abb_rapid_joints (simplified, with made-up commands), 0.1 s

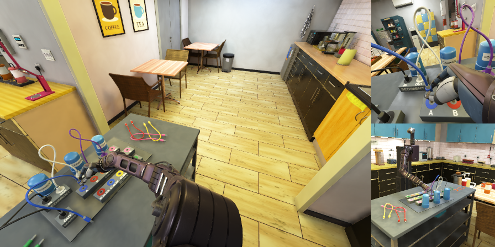R joints 23 37 -6 57 84 -36 7, 596 -353 85, 40 67 -62, 86 -51 0, 3, tips 14 28 105, 13 50 106, 5 38 53, -9 36 47, -19 35 42. Torso joints 809. Base. Head -78 37. Camera 69 -88 684, 16 -78 -60, -98 -20 0
MoveAbsJ [23.1,36.8,-6.1,57.0,84.2,-36.2,6.8], v10, fine, tool0;
g_MoveTo 2.6;
Set_thumb [13.9,28.4,104.8];
Set_index [13.1,49.7,105.8];
Set_middle [5.4,37.6,52.8];
Set_ring [-8.9,36.0,46.9];
Set_little [-18.7,35.3,42.2];
Set_torso [808.8];
Set_base [0.0,0.0,0.0];
Set_head [-78.2,37.1];

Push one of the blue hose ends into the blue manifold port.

MoveAbsJ [23.3,35.1,-4.2,54.3,87.7,-36.3,1.4], v150, fine, tool0;
g_MoveTo 0.0;
Set_thumb [15.0,44.4,99.8];
Set_index [15.2,35.1,100.1];
Set_ring [-9.1,36.1,46.8];
Set_little [-18.4,35.3,42.1];
Set_base [0.0,-0.2,0.0];
